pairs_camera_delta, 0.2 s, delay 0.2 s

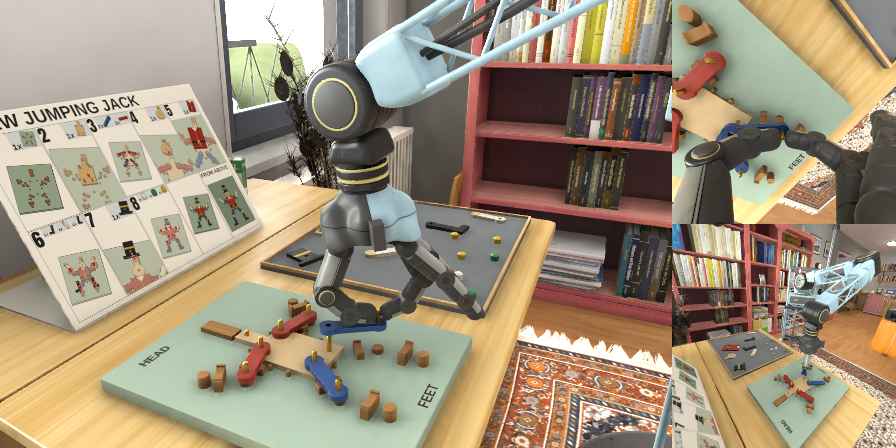R 56 118 680, 13 92 36, 98 -17 8, 3, tips 0 -15 158, 30 113 166, 0 11 160, -30 113 166. Base. Camera 421, -1 -94 -35

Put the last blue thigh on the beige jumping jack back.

position x=+1 y=+2 z=+0 rotation rx=-0.4 ry=+1.0 rz=+0.1 grip=-3 thumb thumb_x=+0 thumb_y=+2 thumb_z=-1 index index_x=+0 index_y=+0 index_z=+0 middle middle_x=+0 middle_y=-3 middle_z=-2 ring ring_x=+0 ring_y=+0 ring_z=+0 | base forward=+0 left=+0 turn_left=+0.0
